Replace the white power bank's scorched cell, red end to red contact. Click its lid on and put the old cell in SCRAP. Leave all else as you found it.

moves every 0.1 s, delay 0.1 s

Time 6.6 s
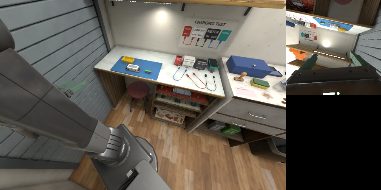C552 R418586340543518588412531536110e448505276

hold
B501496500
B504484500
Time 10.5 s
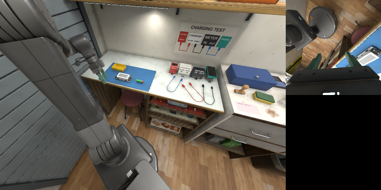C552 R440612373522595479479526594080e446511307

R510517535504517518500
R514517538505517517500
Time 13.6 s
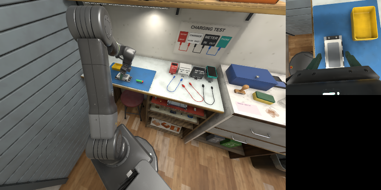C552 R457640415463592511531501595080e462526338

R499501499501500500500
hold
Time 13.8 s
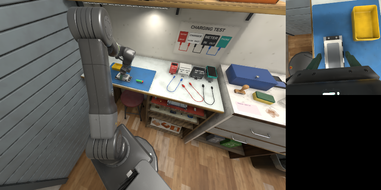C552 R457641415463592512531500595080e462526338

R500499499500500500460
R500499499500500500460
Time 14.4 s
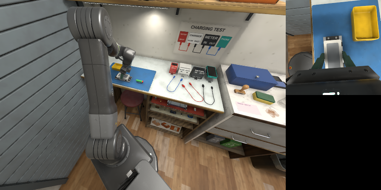C552 R457641415463592512531500595057e462526338

R500499498500500500490
R500499498500500500490
R500499498500500500490
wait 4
R500494498
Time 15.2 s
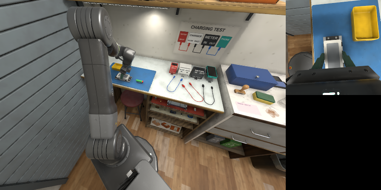C552 R457641415463592512531500595057e462526338

R500487499
R504479503
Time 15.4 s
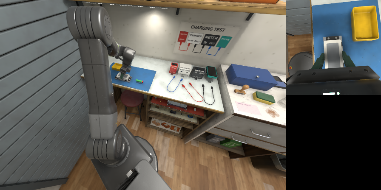C552 R457640415463592512531500595057e462526337

R509478511
R518486525
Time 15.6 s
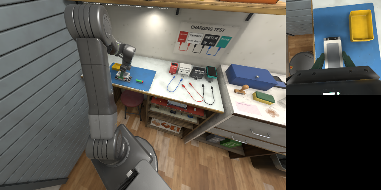C552 R458635416463592512531500595057e463524336

R526497537
R528509539
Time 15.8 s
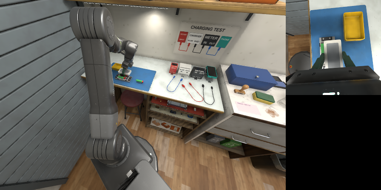C552 R463633423463592512531500595057e464526338

R525516533
R515522520
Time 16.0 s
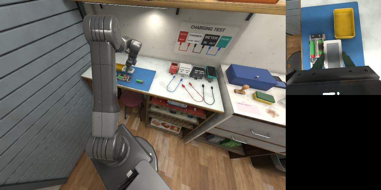C552 R470637433463592511530501595057e468535348

R506525508
R501520501
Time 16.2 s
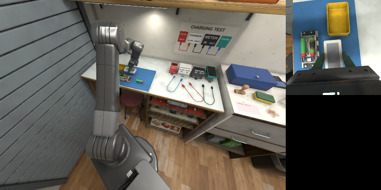C552 R471641435463592511531501595057e469537350

R500513498501500500518
R500506498
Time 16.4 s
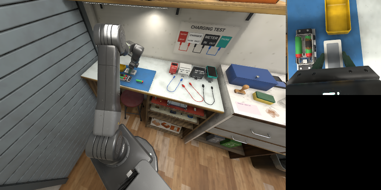C552 R471646435463592512531500595057e470540353

hold
hold
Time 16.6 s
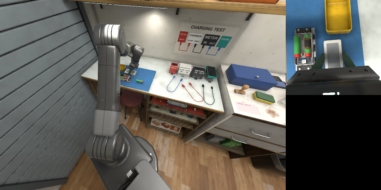C552 R471646435463592512531500595074e470540353

hold
hold
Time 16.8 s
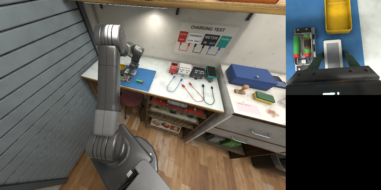C552 R471646435463592512531500595075e470540353

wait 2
R500488499500500500460
R499477498500500500460
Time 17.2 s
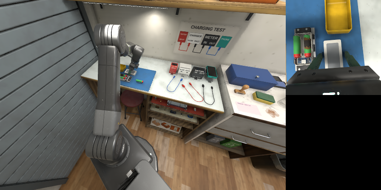C552 R471645435463592512531500595075e470539352

R495467491500500500460
R491466483
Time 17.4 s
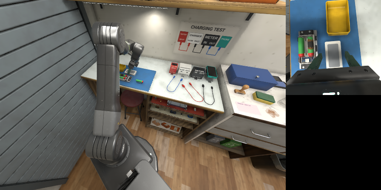C552 R471640434463592512531500595075e470538351

R485477472500500500460
R481492463500500500476
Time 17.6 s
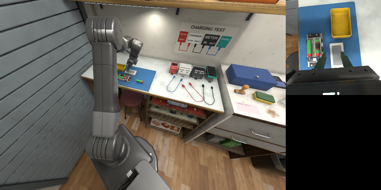C552 R469633430463592512531500595037e468533346

R481499464
R484499470
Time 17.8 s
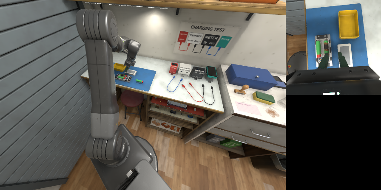C552 R464632422463592512531500595023e466528340

R488500478
R492500485
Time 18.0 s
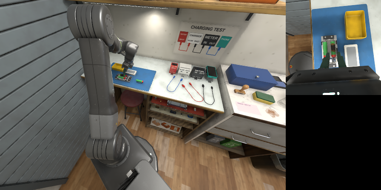C552 R461632416463592512531500595023e464523335

R496499492
hold
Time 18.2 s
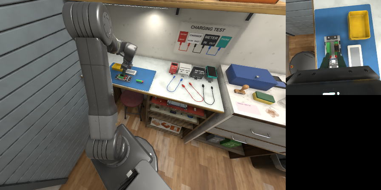C552 R460632414463592512531500595023e464523333

hold
hold
R495504506
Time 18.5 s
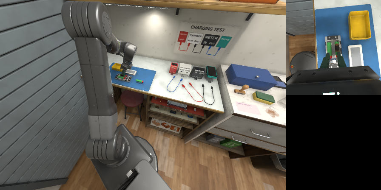C552 R460632414463592512531500595023e464523333

R490509513
R489514513
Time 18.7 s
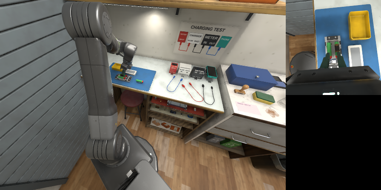C552 R458634416463592512531500595023e463525336

R491516510
R495515505
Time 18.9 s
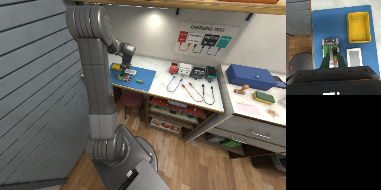C552 R456637419463592512531500595023e462527339

R499512501
R500506499
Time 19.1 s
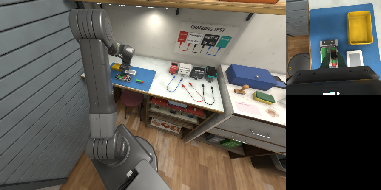C552 R455641420463592512531500595023e462528341

hold
hold
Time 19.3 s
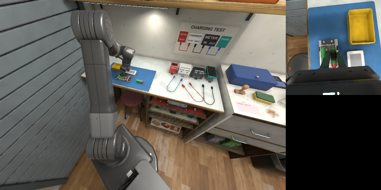C552 R455642420463592512531500595023e462529341

R500499498500500500477
hold
hold
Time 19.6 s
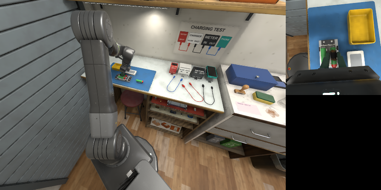C552 R455642420463592512531500595023e462529341

hold
R500499499
